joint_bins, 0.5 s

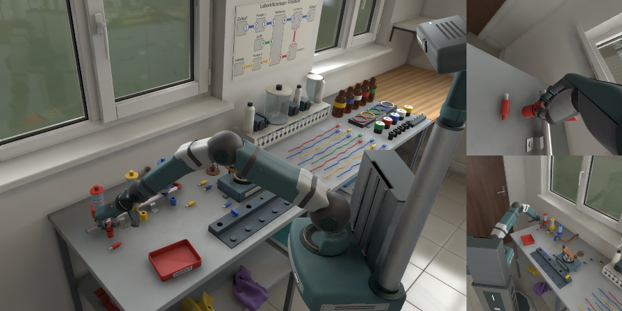R joints 19 59 75 1 -27, 745 -243 64, 8 -32 -94, 100 3 7, 5, tips 14 36 124, 21 57 126, 4 57 125. Torso joints 653. Base. Camera 420 813 1025, -8 -85 -53, -100 7 5

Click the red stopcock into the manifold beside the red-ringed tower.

128 134 123 127 128 0 128 128 128 128 128 128 128 128 128 128 128 128 128
